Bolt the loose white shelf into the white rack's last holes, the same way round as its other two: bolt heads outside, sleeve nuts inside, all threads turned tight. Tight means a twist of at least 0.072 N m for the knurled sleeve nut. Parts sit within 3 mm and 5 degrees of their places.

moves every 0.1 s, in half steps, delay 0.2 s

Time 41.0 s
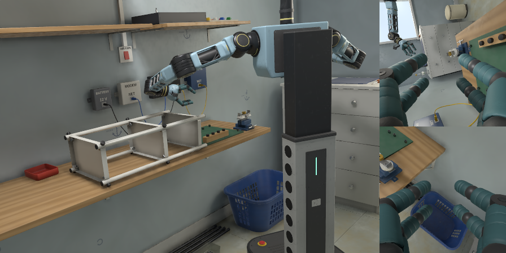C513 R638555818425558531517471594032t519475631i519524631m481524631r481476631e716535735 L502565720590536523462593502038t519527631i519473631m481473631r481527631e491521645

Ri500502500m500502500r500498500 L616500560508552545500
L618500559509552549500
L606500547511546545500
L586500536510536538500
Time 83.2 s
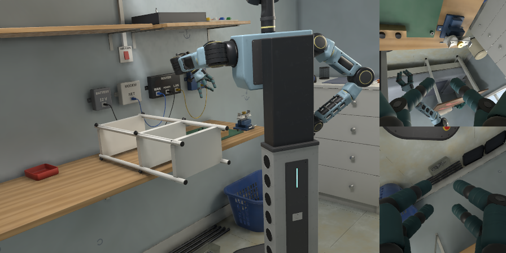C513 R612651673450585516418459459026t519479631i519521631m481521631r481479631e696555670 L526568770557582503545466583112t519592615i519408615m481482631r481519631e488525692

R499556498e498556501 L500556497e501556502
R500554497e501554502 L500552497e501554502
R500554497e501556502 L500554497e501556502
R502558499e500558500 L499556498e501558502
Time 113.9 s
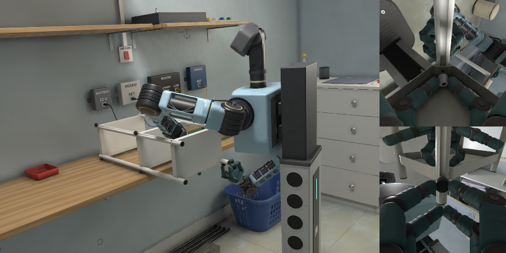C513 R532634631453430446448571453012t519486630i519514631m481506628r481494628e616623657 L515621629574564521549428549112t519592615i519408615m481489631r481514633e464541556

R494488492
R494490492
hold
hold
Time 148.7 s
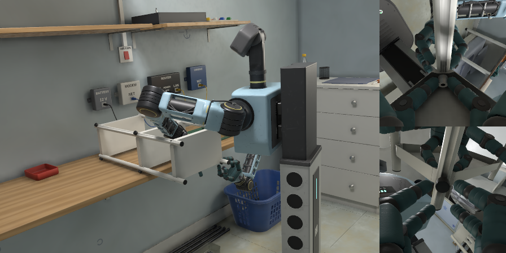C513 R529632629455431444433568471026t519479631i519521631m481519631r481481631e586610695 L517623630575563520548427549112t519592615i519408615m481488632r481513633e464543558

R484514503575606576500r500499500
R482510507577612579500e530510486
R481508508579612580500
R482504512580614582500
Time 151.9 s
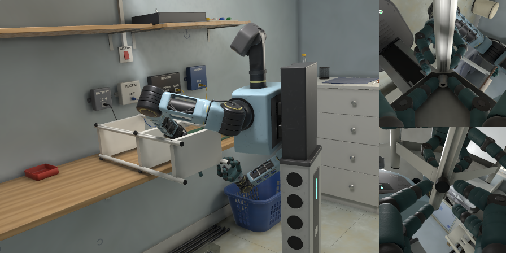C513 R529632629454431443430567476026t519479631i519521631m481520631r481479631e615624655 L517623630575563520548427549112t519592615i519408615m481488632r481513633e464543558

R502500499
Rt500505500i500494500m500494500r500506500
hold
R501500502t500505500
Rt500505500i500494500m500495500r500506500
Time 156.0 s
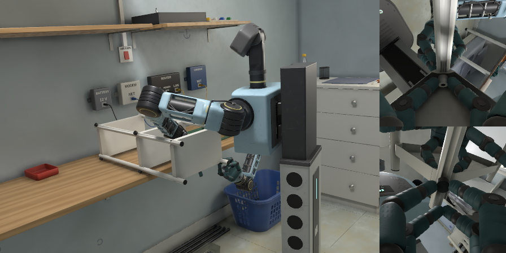C513 R529632629455431444436569468012t518486630i519514631m481505628r481494628e585609695 L517623630575563520548427549112t519592615i519408615m481488632r481513633e464543558

hold
Rt500509497i500484493m500491496r500509496
Rt500503499i500494498m500497499r500503499
Rt500499500i500501500m500501500r500499500
Rt500497500i500503500m500503500r500497500
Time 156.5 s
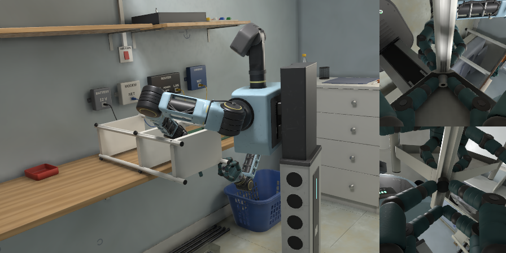C513 R529632629455431444436569466013t518486631i519515631m481506628r481494628e585609695 L517623630575563520548427549112t519592615i519408615m481488632r481513633e464543558

Rt500495500i500505500m500505500r500495500
Rt500493500i500506499m500510501r500490501
Rt500496500i500504500m500510502r500490502
Ri500502500m500509502r500492502
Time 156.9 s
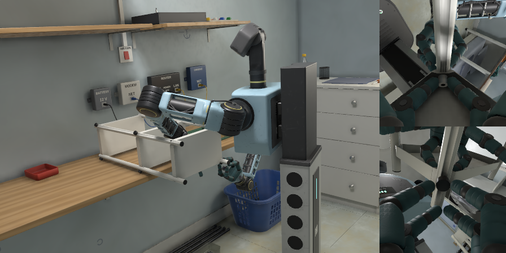C513 R530632629455431444436569467022t518481631i519519631m481511629r481489629e585609695 L517623630575563520548427549112t519592615i519408615m481488632r481513633e464543558

R499500498504506505500r500495501
R496506498523534525500m500504501r500497501
R492512499546566547500r500498501
R488514502565592566500
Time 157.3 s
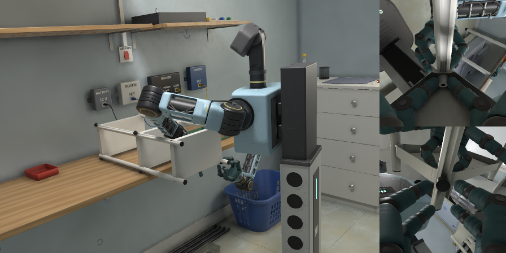C513 R529632629455431444433568471026t518479631i519521631m481519631r481481630e585610695 L517623630575563520548427549112t519592615i519408615m481488632r481513633e464543558

R484514503575606576500
R482510507577612579500
R481508508579614580500
R483504511579614580500
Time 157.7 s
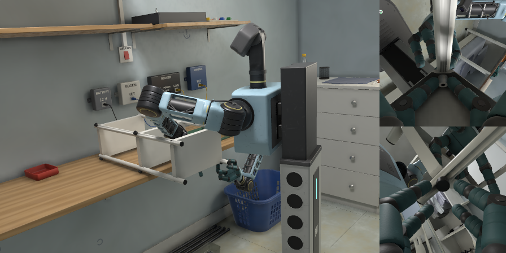C513 R527634630449434444414532541026t518479631i519521631m481521631r481480631e590611693 L517623630575563520548427549112t519592615i519408615m481488632r481513633e464543558

R484500515580614582500
R487496516580614582500e530510483
R490492519579614580500e527510483
R494490518579614580500
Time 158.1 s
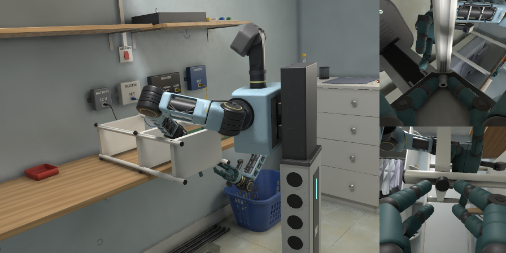C513 R524635632445435448446480582026t518479631i519521631m481521631r481480631e596614690 L517623630575563520548427549112t519592615i519408615m481488632r481513633e464543558

R498486520579614580500
R502484519580614582500
R507484515580614582500
R510484512579614580500
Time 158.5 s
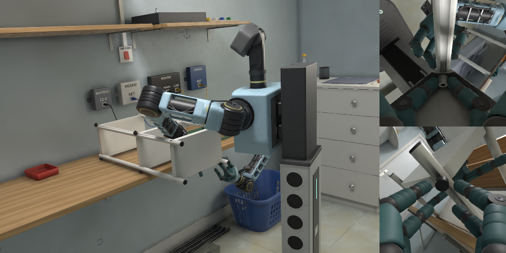C513 R523633636444431454524433570026t518479631i519521631m481521631r481480631e600615687 L517623630575563520548427549112t519592615i519408615m481488632r481513633e464543558

R515484509579614580500
R517484504579614580500
R520484499580614582500
R520488496580614582500
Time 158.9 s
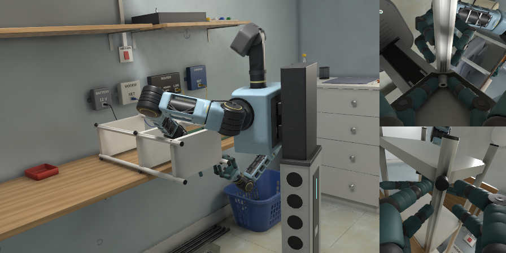C513 R526630637447427457579439508026t518479631i519521631m481521631r481480631e605617682 L517623630575563520548427549112t519592615i519408615m481488632r481513633e464543558

R522490492578614583500e522512467
R521494488577614582500
R520496484577614582500
R516500482579614580500
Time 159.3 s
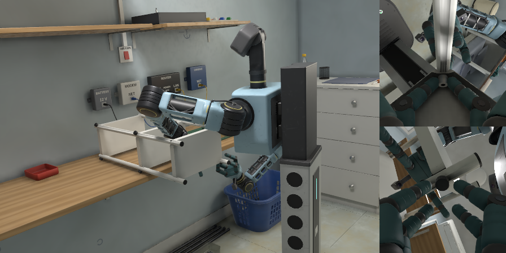C513 R528629636453424455583479447026t518479631i519521631m481521631r481480631e609619677 L517623630575563520548427549112t519592615i519408615m481488632r481513633e464543558

R515504480580614582500
R511508478580614582500
R506510479580614582500
R502512480579614580500
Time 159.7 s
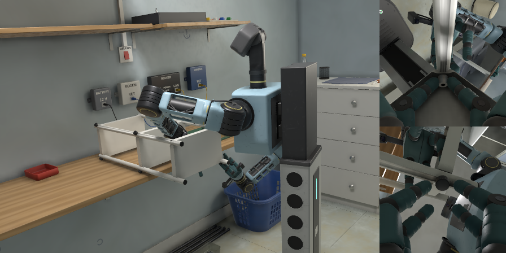C513 R531629633457425450525544414026t518479631i519521631m481521631r481480631e612621670 L517623630575563520548427549112t519592615i519408615m481488632r481513633e464543558

R498514481579612580500e512510449
R492514481579612580500e508510447
R488512482576608577500
R490506488555580558500
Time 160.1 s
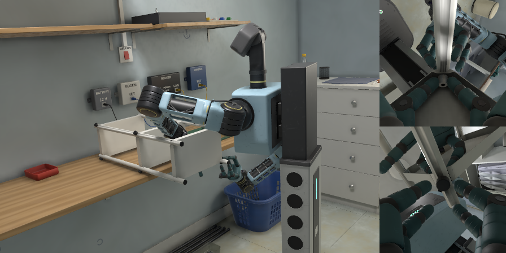C513 R531631630456429445463570439026t518479631i519521631m481521631r481480631e615623661 L517623630575563520548427549112t519592615i519408615m481488632r481513633e464543558

R494502492534548535500
hold
hold
hold
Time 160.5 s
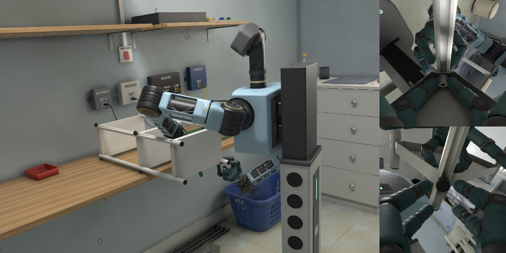C513 R529632629454432443430567476026t518479631i519521631m481521631r481480631e615624656 L517623630575563520548427549112t519592615i519408615m481488632r481513633e464543558

hold
R500500500t500505500i500495500m500495500r500505500
Rt500510500
Rt500504500i500495500m500495500r500505500
Rt500504500i500494500m500495500r500505500
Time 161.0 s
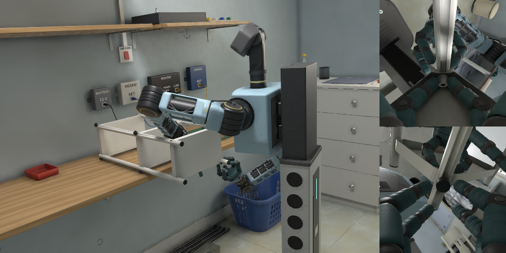C513 R529632629454432443430567476022t518481631i519519631m481519631r481482631e615624656 L517623630575563520548427549112t519592615i519408615m481488632r481513633e464543558

Rt500499500m500495500r500505500
R502498499497494497500t500512495i500482492m500483493r500517492
R504496502482472481500t500524487i500466479m500468480r500532479
R508490504461444462500t500531481i500459468m500463470r500537470
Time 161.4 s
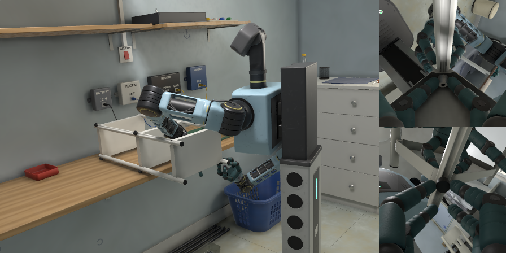C513 R529632629454432444430567476015t518485631i519515632m481513631r481488631e615624656 L517623630575563520548427549112t519592615i519408615m481488632r481513633e464543558

R511488507447424445500t500528483i500461471m500470476r500530476
R510488510442416442500t500529483i500459469m500469475r500531475
R506492508455436454500t500529482i500458468m500468474r500532474
Rt500530482i500458467
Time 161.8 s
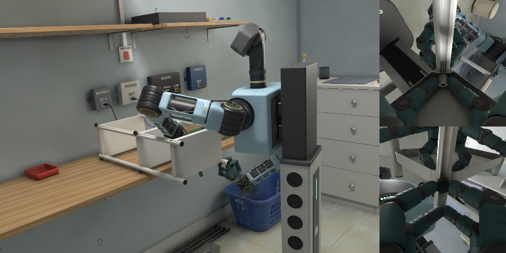C513 R530631630456429444454571447010t518487630i519514631m481505627r481495627e614623661 L517623630575563520548427549112t519592615i519408615m481488632r481513633e464543558

R504498502
hold
hold
hold
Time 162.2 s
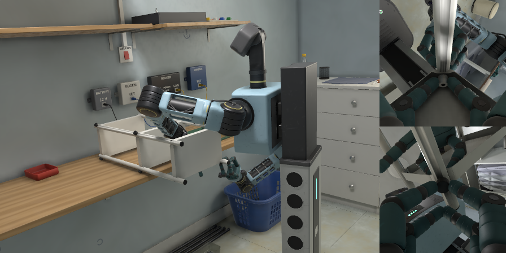C513 R530630630457427446478566428010t518487630i519514631m481505627r481496627e614623663 L517623630575563520548427549112t519592615i519408615m481488632r481513633e464543558

R504498502491486489500
R504496505482472481500
R504496505482472481500
hold
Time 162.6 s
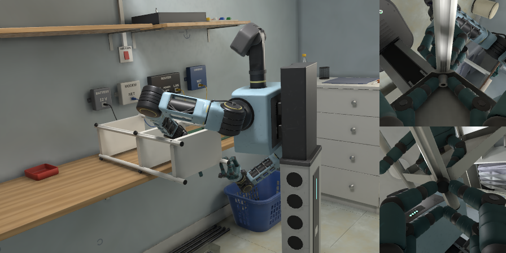C513 R530630631457427446482565426010t518487630i519514631m481505627r481496627e614622664 L517623630575563520548427549112t519592615i519408615m481488632r481513633e464543558

hold
Rt501529483
hold
hold
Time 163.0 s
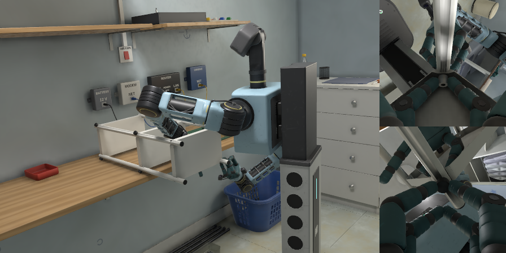C513 R530629631458427447495561421010t518487630i519514631m481505627r481496627e614622665 L517623630575563520548427549112t519592615i519408615m481488632r481513633e464543558

R503498503485480484500
R502496506473462473500
R501496507472462472500
R502498506482474481500
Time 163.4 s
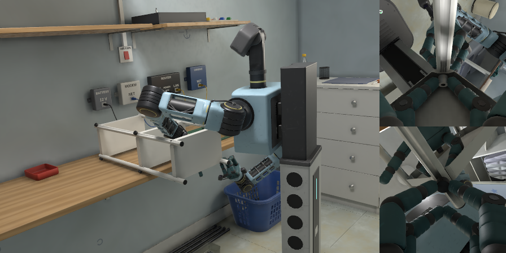C513 R530629631457426447500558419010t519487630i519514631m481505627r481496627e613622666 L517623630575563520548427549112t519592615i519408615m481488632r481513633e464543558

hold
hold
hold
hold
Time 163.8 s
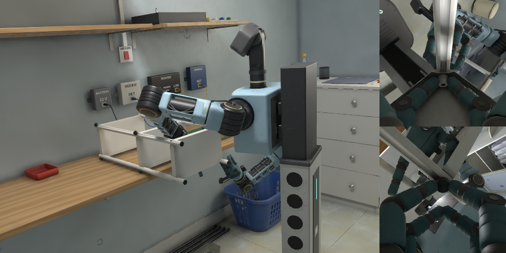C513 R530629632457425449518548414010t519487630i519514631m481505627r481496627e613622667 L517623630575563520548427549112t519592615i519408615m481488632r481513633e464543558

R501500504486480486500
R501498507474462472500e492494525
R501498507474460472500
R502498506482474481500
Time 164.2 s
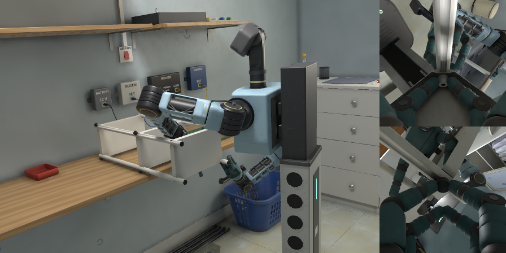C513 R530628633457425450531540414010t519487630i519514631m481505627r481496627e612621669 L517623630575563520548427549112t519592615i519408615m481488632r481513633e464543558

R503500503
hold
hold
hold
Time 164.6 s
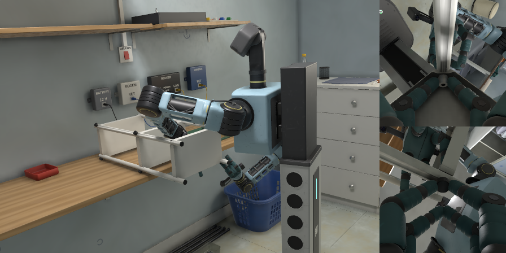C513 R530628633457424451540533414010t519487630i519514631m481505627r481496627e612621671 L517623630575563520548427549112t519592615i519408615m481488632r481513633e464543558

R501500504486480486500
R499498508474462472500
R499498508473460470500
hold
hold
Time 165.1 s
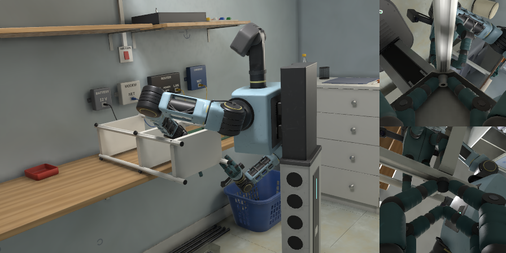C513 R530628634456424452551523417010t519487630i519514631m481505627r481496627e611620672 L517623630575563520548427549112t519592615i519408615m481488632r481513633e464543558

R503500500
hold
hold
R500500503485480484500
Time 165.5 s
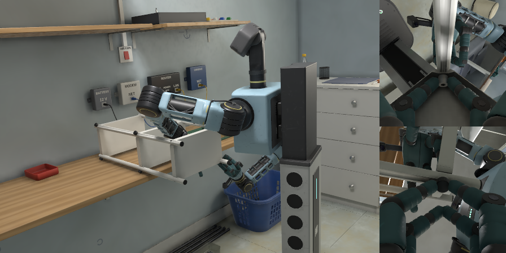C513 R529628634456424452559515421010t519487630i519513631m481505627r481496627e611620673 L517623630575563520548427549112t519592615i519408615m481488632r481513633e464543558

R498500507473462473500
R498500507472462472500
R499500506482474481500
hold
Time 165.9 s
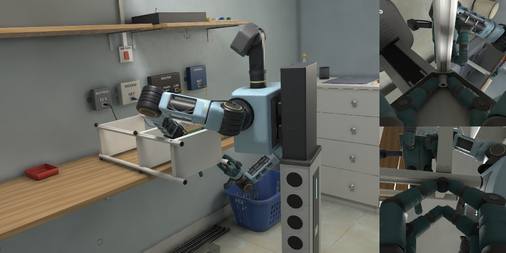C513 R529628635455424454570501429010t519487630i519513631m481505627r481496627e610620674 L517623630575563520548427549112t519592615i519408615m481488632r481513633e464543558

Ri501459468m500469475r500531475
hold
hold
R500500503485480484500
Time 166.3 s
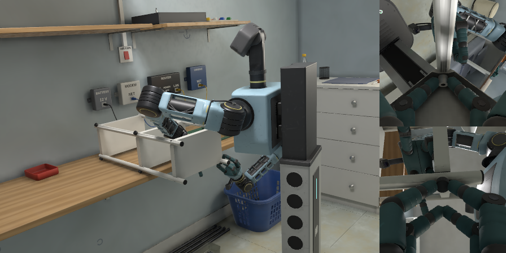C513 R529628635454424454574496433010t519487630i519513631m481505627r481496627e610620675 L517623630575563520548427549112t519592615i519408615m481488632r481513633e464543558

R497500505472462472500
R497500505472460472500
Rt499529483i501459468
hold
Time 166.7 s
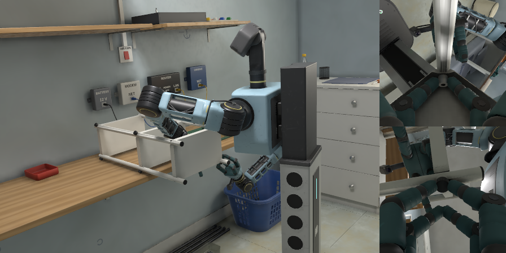C513 R528628636453424455582480447010t519486630i519513630m481505627r481496627e609619676 L517623630575563520548427549112t519592615i519408615m481488632r481513633e464543558

hold
hold
hold
R500500503485480484500
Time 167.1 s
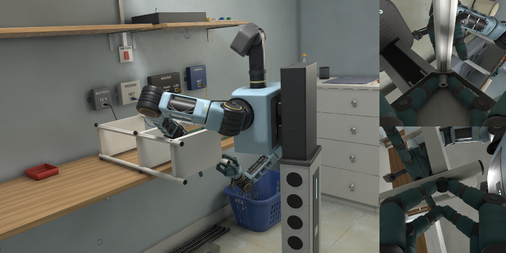C513 R528628636453424455584478450010t518486630i519513630m481505627r481496627e608619677 L517623630575563520548427549112t519592615i519408615m481488632r481513633e464543558

R495502504473462470500
R495502504473462470500
R497502503482474481500
hold
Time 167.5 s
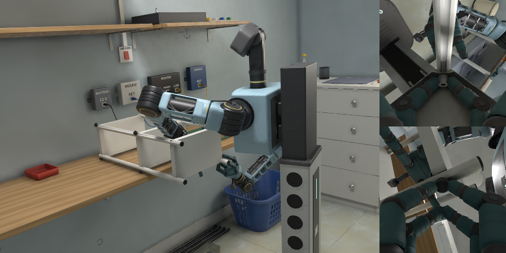C513 R527628636451425456587463466010t517487630i519513630m481505627r481496627e608619678 L517623630575563520548427549112t519592615i519408615m481488632r481513633e464543558

R501500502
hold
hold
R501500502494490492500t502527485i500462471m500471478r500529478
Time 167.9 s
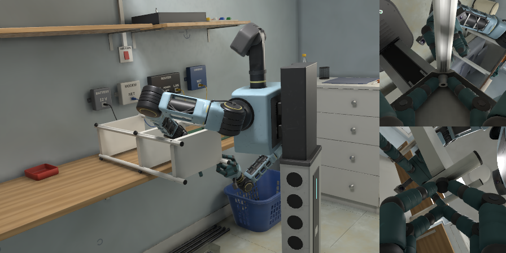C513 R527628636451425456587460470010t517487630i519513630m481505627r481496627e607619678 L517623630575563520548427549112t519592615i519408615m481488632r481513633e464543558

R500500503487482487500t502523489i500467478m500476484r500524484
R500500503487482487500t501520491i500470482m500480488r500520488
Rt501518493i500473485m500483490r500517490
Rt500517494i500476487m500485492r500515492
Rt501516494i500478488m500487493r500514493
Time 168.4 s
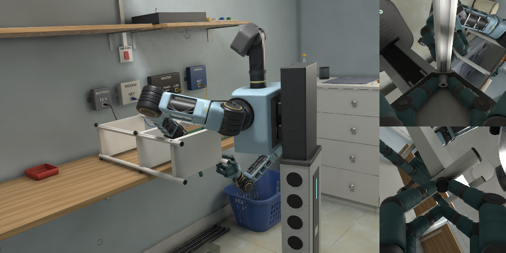C513 R526628637450425457586454479011t518486631i519513630m481505628r481495627e607618679 L517623630575563520548427549112t519592615i519408615m481488632r481513633e464543558

R502500499t501515494i500479489m500488493r500513493
R502500499i500480490m500488494r500512494
R502500499497494497500t500517493i500477488m500486492r500515492
R496502498482472481500t500522489i500470482m500479486r500522486
R492506499463444461500t500523488i500469481m500478485
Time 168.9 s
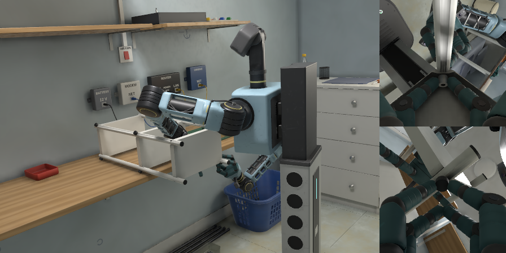C513 R526629637450425457586453481011t518486631i519513630m481506628r481495628e607618679 L517623630575563520548427549112t519592615i519408615m481488632r481513633e464543558

R487510497447422445500m500478486
R488510495443416440500i500468480m500477485r500523485
R492508494455434454500t501523488i500467479m500476484r500524484
Rt501524487m500476483r500525483
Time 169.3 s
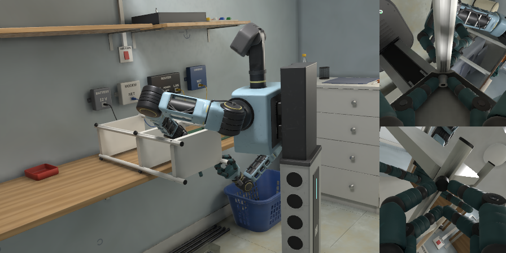C513 R524630637447427457574435519010t517487631i519513630m481505628r481495628e605617682 L517623630575563520548427549112t519592615i519408615m481488632r481513633e464543558

Ri500467479m500475483
hold
Ri500467478r500525482
R505500496500498497500m500475482
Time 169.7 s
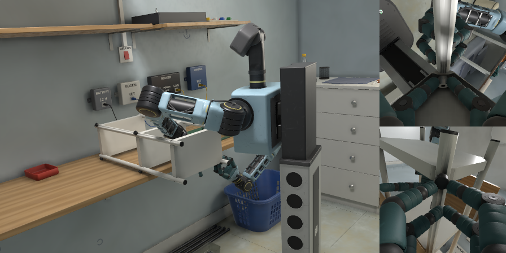C513 R523630637446428457561431539005t517488630i519510630m481505628r481495627e603617683 L517623630575563520548427549112t519592615i519408615m481488632r481512633e464543558

Rt501517491i500476484m500474483 Lm500500499
Rt501512495i500483490m500481489r500519489 Lm500498500
R502498499500500500500t501493503i500508504m500506503r500493503
Rt501496502i500503502m500501501r500498501 Lm500498501
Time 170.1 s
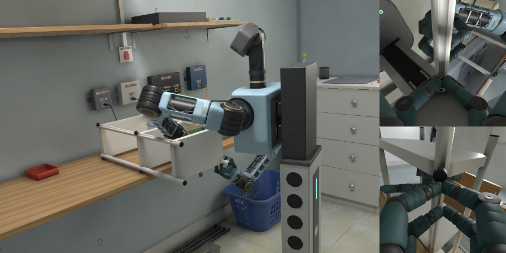C513 R524631636445429456560430539000t518494628i519504627m481506628r481495628e604617683 L517623630575563520548427549112t519592615i519408615m481491630r481506630e464543558

R502500499t500493502i500505502m500504502r500495502 L499498498
Rt500490502i500510502m500510502r500490502 L496496498
R503504500t500488502i500514502m500514502r500486502e493500504 L495494497
R505506503t500490501i500513501m500513501r500487501 L492490496
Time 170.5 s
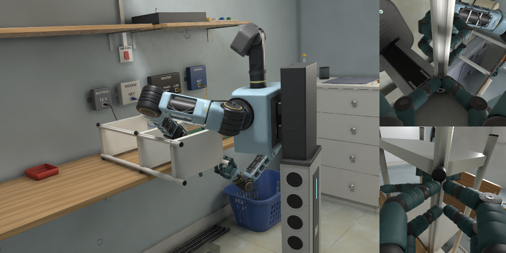C513 R524631636445429456560430539011t518485630i519512630m481512630r481488630e604617683 L516623630575563520548427549112t519592615i519408615m481490631r481506630e464543558

R509512508i500508501 L491490495
R512514508t500498500 L489490496
R512514508m500501500 L492492496
R509512508 L493492498
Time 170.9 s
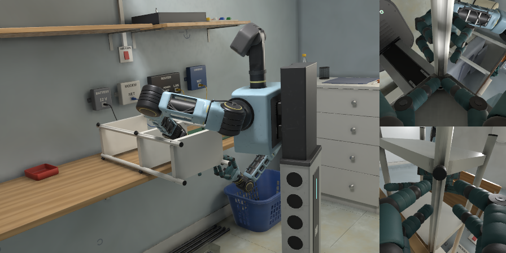C513 R525632637445429456560430539028t518477631i519522631m481522631r481478631e603617684 L515622630575563520548427549112t519592615i519408615m481489631r481505630e464543557

hold
hold
hold
R502500499
